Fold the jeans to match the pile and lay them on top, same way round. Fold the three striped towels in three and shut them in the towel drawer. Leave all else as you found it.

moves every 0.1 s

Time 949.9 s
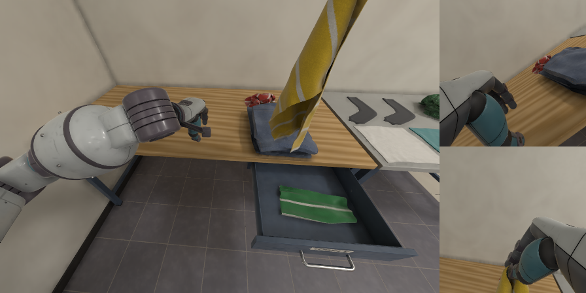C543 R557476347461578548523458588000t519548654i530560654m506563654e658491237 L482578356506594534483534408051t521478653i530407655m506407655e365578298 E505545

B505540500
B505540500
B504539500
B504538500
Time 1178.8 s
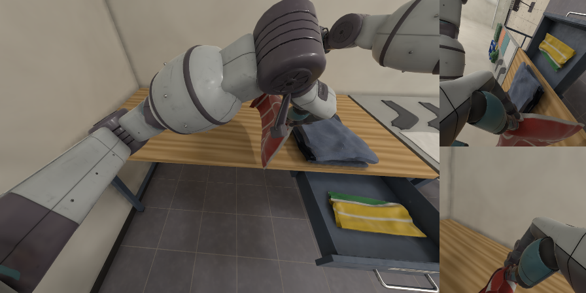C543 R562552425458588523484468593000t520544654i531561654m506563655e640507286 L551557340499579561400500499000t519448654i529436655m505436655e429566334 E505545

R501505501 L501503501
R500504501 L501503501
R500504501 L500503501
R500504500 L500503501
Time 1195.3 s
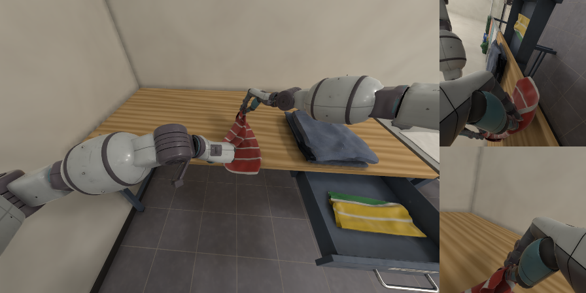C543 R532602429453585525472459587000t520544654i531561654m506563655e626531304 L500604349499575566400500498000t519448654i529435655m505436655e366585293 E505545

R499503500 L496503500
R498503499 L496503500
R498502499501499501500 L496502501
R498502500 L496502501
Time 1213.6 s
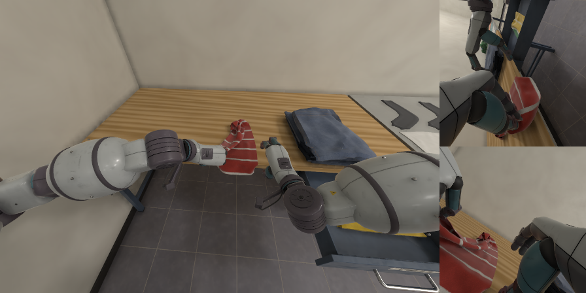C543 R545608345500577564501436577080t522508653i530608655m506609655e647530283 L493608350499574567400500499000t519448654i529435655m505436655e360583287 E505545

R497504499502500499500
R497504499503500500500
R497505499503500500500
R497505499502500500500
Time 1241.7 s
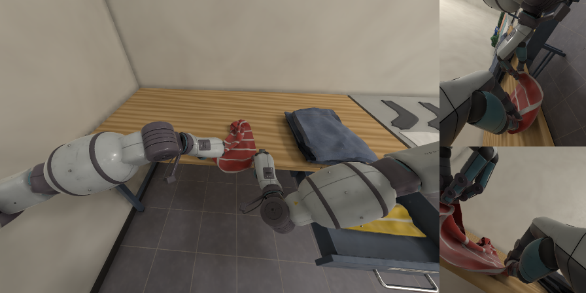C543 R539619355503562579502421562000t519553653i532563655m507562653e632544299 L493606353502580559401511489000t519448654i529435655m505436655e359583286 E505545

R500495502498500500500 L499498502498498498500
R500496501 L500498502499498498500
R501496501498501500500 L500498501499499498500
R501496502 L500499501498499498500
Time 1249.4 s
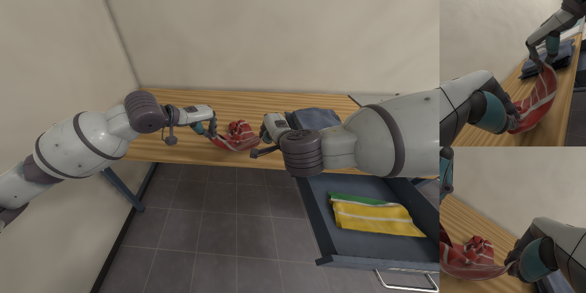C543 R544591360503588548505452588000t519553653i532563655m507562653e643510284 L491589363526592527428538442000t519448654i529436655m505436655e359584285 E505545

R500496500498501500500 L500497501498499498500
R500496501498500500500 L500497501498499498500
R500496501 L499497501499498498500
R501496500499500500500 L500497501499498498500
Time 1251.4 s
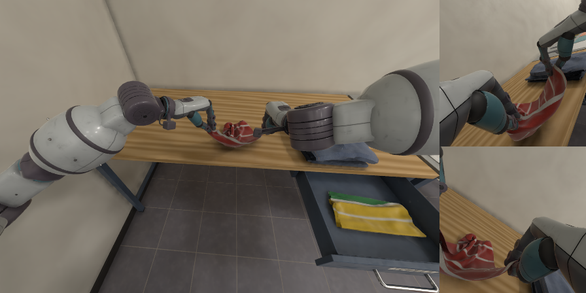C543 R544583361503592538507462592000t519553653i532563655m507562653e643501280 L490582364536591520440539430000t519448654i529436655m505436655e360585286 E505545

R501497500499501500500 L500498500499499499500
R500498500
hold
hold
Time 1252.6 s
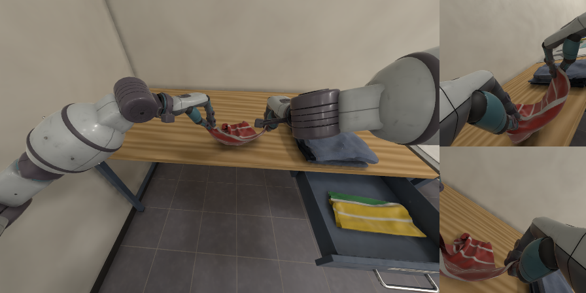C543 R544579361503594534507465594000t519553653i532563655m507562653e643498278 L490578364540590517446539425000t519448654i529436655m505436655e360585286 E505545

R500495500499500500500 L499496500
R500495500 L500496500499499498500
R500495499499500500500 L500495500498498498500
R500495499499500500500 L500495499498498498500
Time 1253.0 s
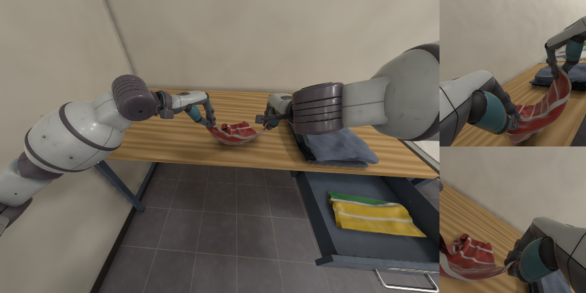C543 R545577360503594533508467594000t519553653i532563655m507562653e643497277 L490576364542589516449538423000t519448654i529436655m505436655e360585286 E505545

R500494499499500500500 L500495499499498498500
R500494500499500500500 L499495499499499498500
R500494500499500500500 L499495500498499499500
R500495499499500500500 L500495500498498499500
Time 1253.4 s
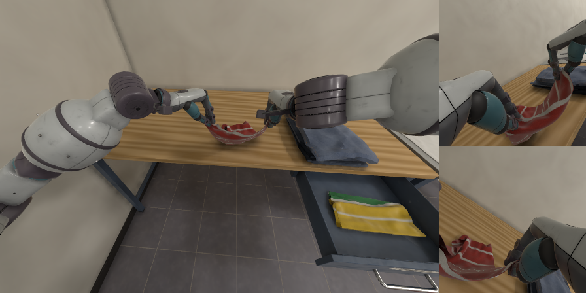C543 R545574360503595532507468594000t519553653i532563655m507562653e643495276 L490574363544589515451537421000t519448654i529436655m505436655e360584286 E505545

R500495499498500500500 L500495500498498498500
R501495499 L500495499498498498500
R500494499499500500500 L499495499
R500494499 L500495499499499498500
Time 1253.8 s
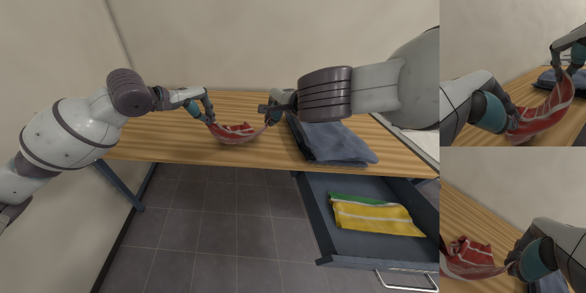C543 R545572360503595530507470595000t519553653i532563655m507562653e643493275 L490572363545588514454537419000t519448654i529436655m505436655e360584287 E505545

R500494500499500500500 L500494500499498498500
R500494500 L499495500498498498500
R500494499499500500500 L499495500498499498500
R501494499499500500500 L500495499498499498500
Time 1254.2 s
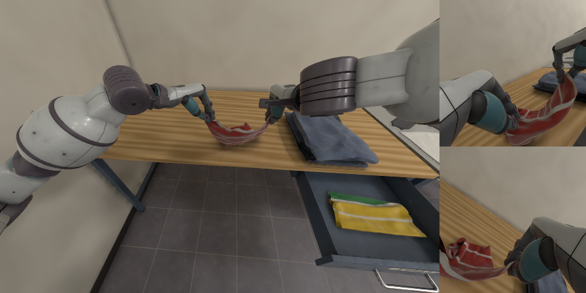C543 R545569359503596529507471595000t519553653i532563655m507562653e643492274 L490570363548587513457536417000t519448654i529436655m505436655e360584287 E505545

R501494499499500500500 L500494499499498498500
R500494499499500500500 L500494499499498498500
R500494499499500500500 L499494500498498499500
R500494499498500500500 L499494500498498499500
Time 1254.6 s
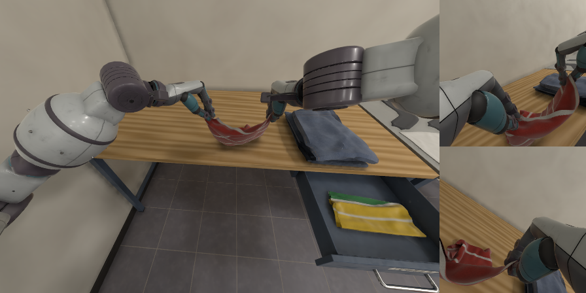C543 R545567359503596527507472596000t519553653i532563655m507562653e644490273 L490567362550586512460535415000t519448654i529436655m505436655e361584287 E505545

R501494499 L500494499498499498500
R501494499499500500500 L500495499499499498500
R500494499 L500495499499498498500
R500494499499500500500 L500495499498498498500
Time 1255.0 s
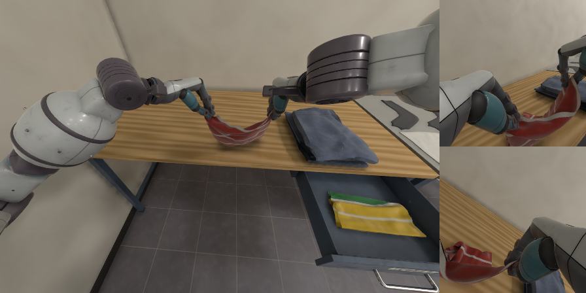C543 R545565358503596526507474596000t519553653i532563655m507562653e644489272 L490565362552585512462535414000t519448654i529436655m505436655e361584288 E505545

R500494499 L500494499
R500494499499500500500 L499494499498499499500
R500493499499500500500 L499494499498498498500
R501493498 L500494499498498498500
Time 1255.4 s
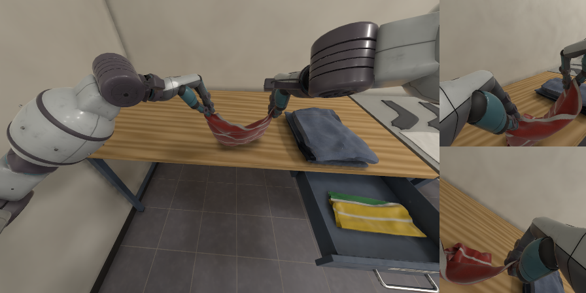C543 R545562358503597525507475597000t519553653i532563655m507562653e644487270 L490562362554584511465533412000t519448654i529436655m505436655e361583288 E505545

R501494498499500500500 L500494499499498498500
R500494498498500500500 L500494499499498498500
R500494499 L499494499498499498500
R500494499499500500500 L499494498498499499500
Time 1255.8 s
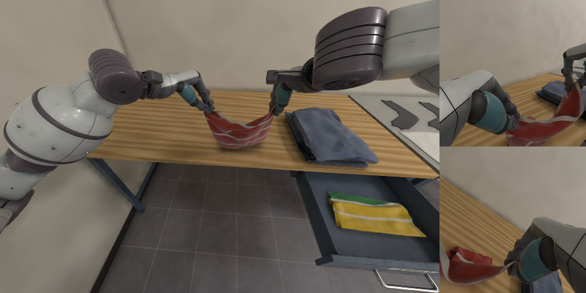C543 R545559357502597523507477597000t519553653i532563655m507562653e644486269 L490559361556582510468532411000t519448654i529436655m505436655e361583289 E505545

R500494499 L500494499499498499500e499495502
R501493499499500500500 L500494499499498498500
R501494499 L500494499498498498500
R500494498498500500500 L499494499498499498500
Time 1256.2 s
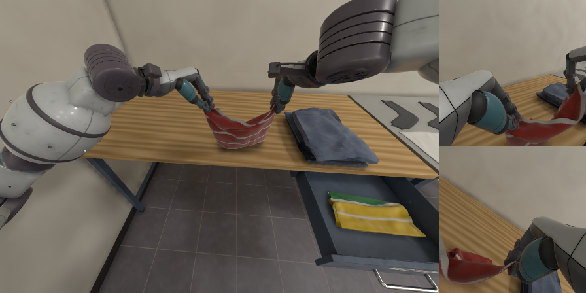C543 R545557356502598522507478597000t519553653i532563655m507562653e644485268 L490557361558581509471531409000t519448654i529436655m505436655e361582289 E505545

R500494499 L500494499498499498500
R500494499 L499494499498498498500
R500493499499500500500 L500494499
R501493498 L500494499499498499500
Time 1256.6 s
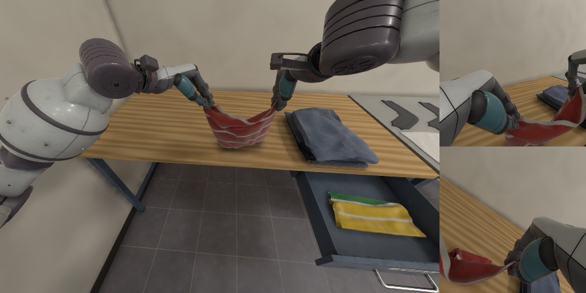C543 R545554356502598520507480598000t519553653i532563655m507562653e644483267 L490554360559580509474530408000t519448654i529436655m505436655e361581290 E505545

R501494499499500500500 L500494499498498498500
R500494499 L500494499
R500494499499500500500 L499494499499499498500
R500494498498500500500 L499494499498498498500
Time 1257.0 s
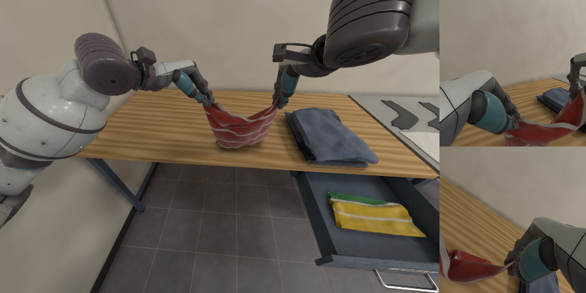C543 R546552355502598519507481598000t519553653i532563655m507562653e644482265 L490552360562578509477528407000t519448654i529436655m505436655e361581290 E505545

R500493498e502501498 L500494499498498498500
R500493499e501501499 L500494498498499499500
R501494499499501500500 L500494498499499499500
R500494499 L500494499499498498500
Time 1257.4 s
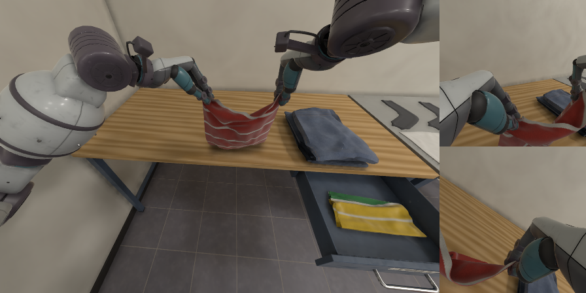C543 R546549355502598517508483598000t519553653i532563655m507562653e644481265 L490549359563577508479527406000t519448654i529436655m505436655e362580291 E505545

R499496499499500500500
L500499500
hold
hold
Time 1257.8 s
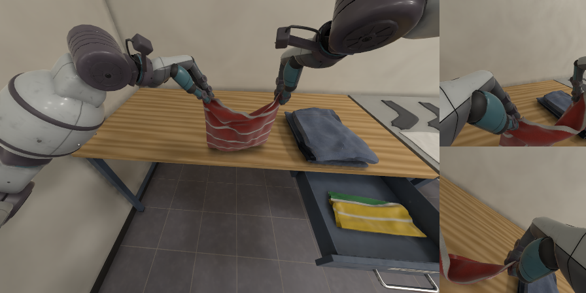C543 R546548354502599517508483598000t519553653i532563655m507562653e644481264 L490548359564577508480526406000t519448654i529436655m505436655e362580291 E505545

hold
R500498499 L499497499
R500495499 L499495499
R500493498 L500494499499500499500
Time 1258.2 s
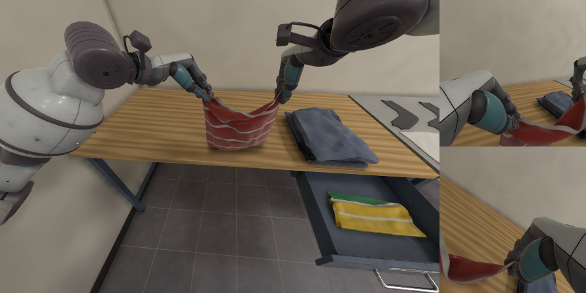C543 R546547354502599517508483598000t519553653i532563655m507562653e644480264 L490547359564577508480526406000t519448654i529436655m505436655e362580292 E505545

R501494498 L500494499499499499500
R501494499 L500494498
R500493499 L500494498
R500493498 L500493498499500499500
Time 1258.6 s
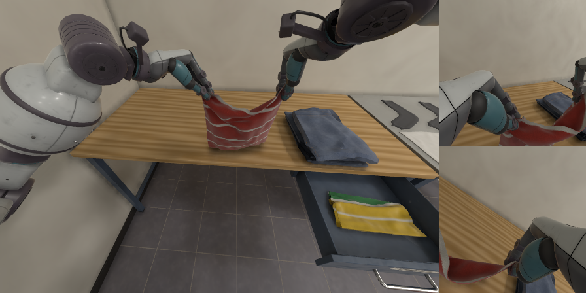C543 R546544354502599517508483598000t519553653i532563655m507562653e644479263 L490545358564576508481526405000t519448654i529436655m505436655e362579293 E505545

R500494498 L500493499499499499500
R500494498 L500494499
R500494499499500500500 L500495498499499500500
R500494499 L500494498
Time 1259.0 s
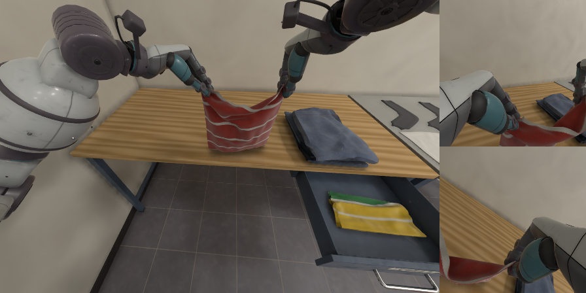C543 R546541353502599516508484598000t519553653i532563655m507562653e644478262 L490542357565576508483524405000t519448654i529436655m505436655e363578294 E505545

R500494498 L500493498499500499500
R500493497 L500493498
R500493498 L499494498499499499500
R500493498 L499494498
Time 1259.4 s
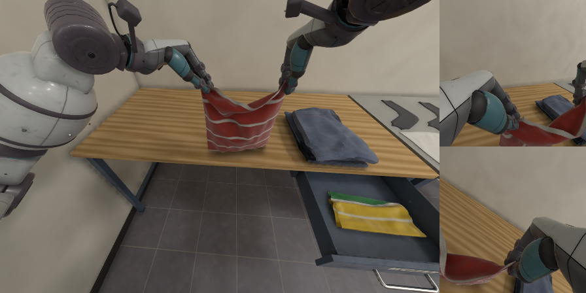C543 R546539352502599516508484598000t519553653i532563655m507562653e644477260 L490539357566575507484524404000t519448654i529436655m505436655e363577295 E505545

R500494498 L500494499
R500494498 L500494499500499499500
R501494498 L500494498
R501493498 L500493498499499499500
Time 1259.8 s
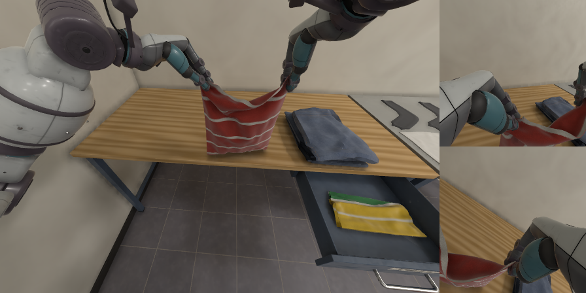C543 R546536351502599516508484598000t519553653i532563655m507562653e644476259 L490536356567574508485524404000t519448654i529436655m505436655e363576296 E505545

R500493498 L500493498
R499493498 L500493498
R499494498499500500500 L499493498
R500493498e501501499 L499493498499499499500
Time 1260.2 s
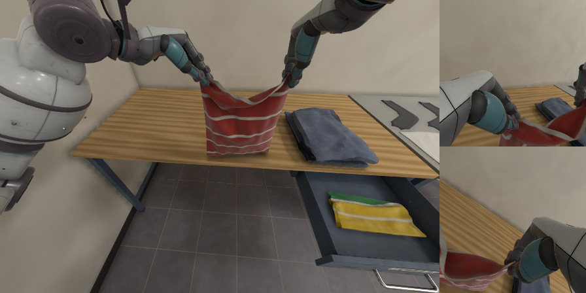C543 R546533350502599515508485599000t519553653i532563655m507562653e644475258 L489533355567574508486523404000t519448654i529436655m505436655e364574297 E505545

R500493498 L500494498
R501494498 L501494498
R501494498 L500493498499500499500
R500493498 L499493497
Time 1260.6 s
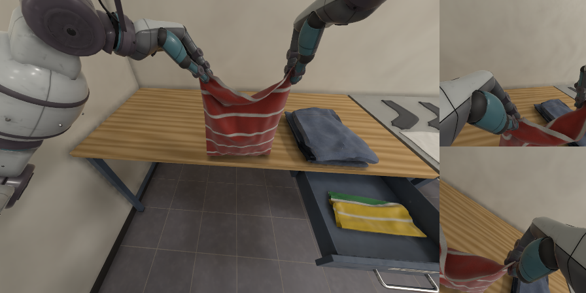C543 R546530349502599515508485599000t519553653i532563655m507562653e644475257 L489530354568573507487522403000t519448654i529436655m505436655e364573298 E505545

R499492498 L499493497
R500493498 L500494498499499500500
R500493498 L500494498
R500493498 L501493498499499499500
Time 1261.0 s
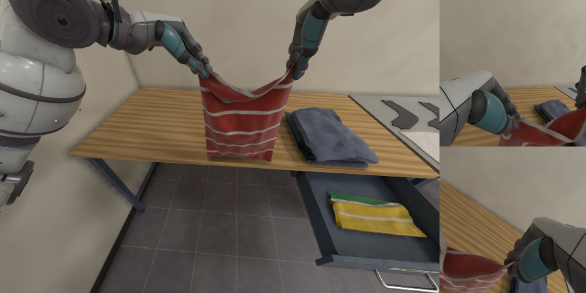C543 R546528348502599515508485599000t519553653i532564655m507562653e644474256 L489528353568573507488521403000t519448654i529436655m505436655e365571299 E505545

R500493497499500500500 L500493497
R500494497 L500493497
R500493498 L499493498500499499500
R500493498 L500493498
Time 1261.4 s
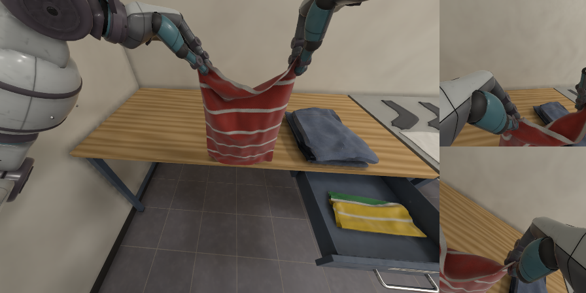C543 R546524347502599514508486599000t519553653i532564655m507562653e644473255 L489525352569572507489521403000t519448654i529436655m505436655e365570300 E505545

R500493498 L500494498499499499500
R500493497 L500493498
R500493497 L500493498
R500494497 L500493497
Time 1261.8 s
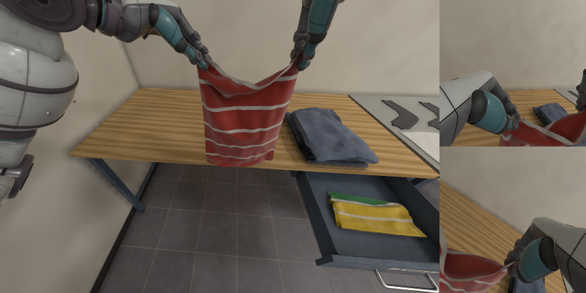C543 R546522346502599514508486599000t519553653i532564655m507562653e644472254 L489522351570571507490520403000t519448654i529436655m505436655e366568301 E505545

R500494498 L500493497499499499500
R500493498 L499493497
R500492498 L499493497
R500492497 L500493498499500499500
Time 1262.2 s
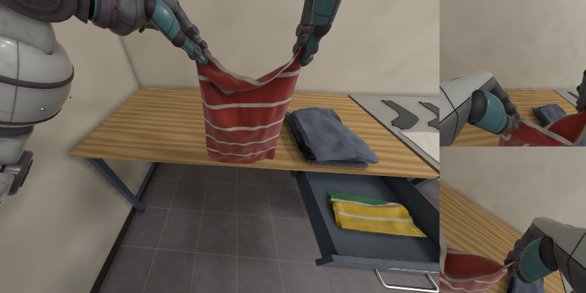C543 R546518345502599514508486599000t519553653i532564655m507562653e644471253 L489519350570571507491519402000t519448654i529436655m505436655e366567302 E505545

R500493497499500500500e501501500 L500493498499499499500
R500493498 L500493498
R500494498 L500493497
R500493497 L500493497499500499500
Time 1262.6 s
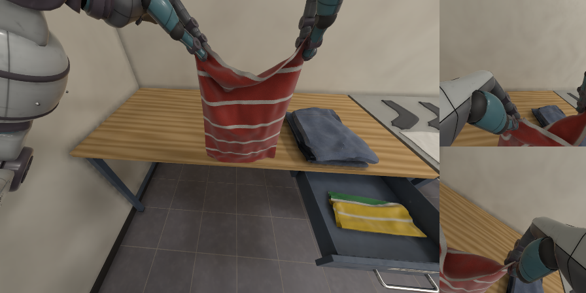C543 R546516344502599513508486599000t519553653i532564655m507562653e644471252 L489516348571570507492518402000t519448654i529436655m505436655e367565304 E505545

R500493497 L500493497499499499500
R500494498 L500494498
R500496499 L500496498
hold
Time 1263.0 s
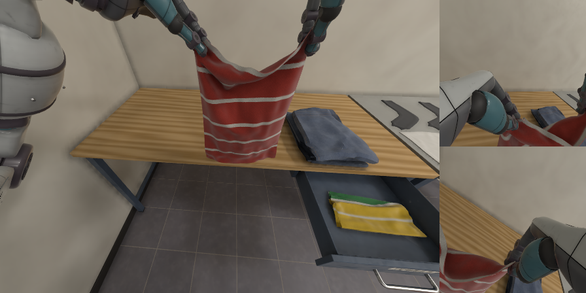C543 R546513343502599513508486599000t519553653i532564655m507562653e644470251 L489514348572570507493518402000t519448654i529436655m505436655e367563305 E505545

hold
hold
hold
hold
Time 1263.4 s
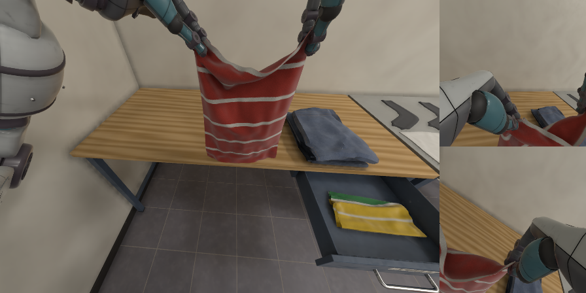C543 R546513343502599513508486599000t519553653i532563655m507562653e644470251 L489514348571570507493518402000t519448654i529436655m505436655e367563305 E505545

hold
hold
hold
hold
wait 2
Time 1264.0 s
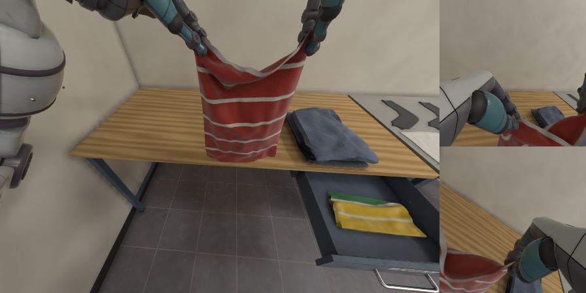C543 R546513343502599513508486599000t519553653i532563655m507562653e644470251 L489514348571570507493518402000t519448654i529436655m505436655e367563305 E505545

hold
hold
hold
hold
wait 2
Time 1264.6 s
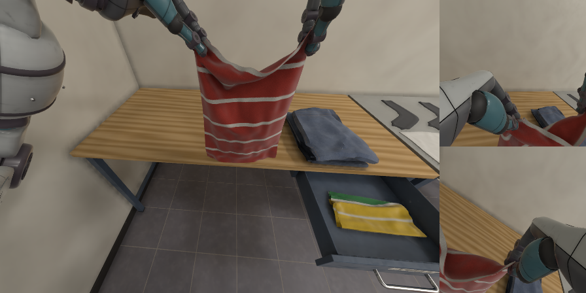C543 R546513343502599513508487599000t519553653i532563655m507562653e644470251 L489514348571570507493518402000t519448654i529436655m505436655e367563305 E505545

hold
hold
hold
R501500499 L500500499499500500500
R502501497500500501500 L499501498
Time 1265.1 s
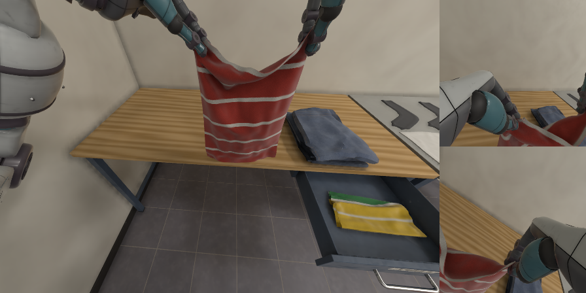C543 R546513343502599513508487599000t519553653i532563655m507562653e644470251 L489514347572570507493517402000t519448654i529436655m505436655e367563305 E505545

R503502496499500502500 L499501497499500500500
R504502495 L499502496499500500500
R505502495499500501500 L499502496498500500500
R505503495499500501500 L499503495498500500500
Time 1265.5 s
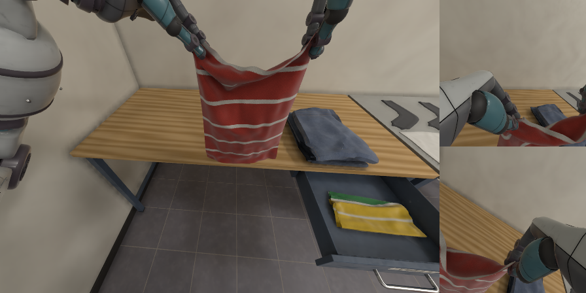C543 R548514341499599512508488599000t519553653i532563655m507562653e646472249 L489515346572570505493515401000t519448654i529436655m505436655e366563304 E505545

R504503495499500502500 L499503495498500500500
R504503495 L499503496498500500500
R505502495499500501500 L499502496
R505503495499499501500 L499502496498500500500e496497497
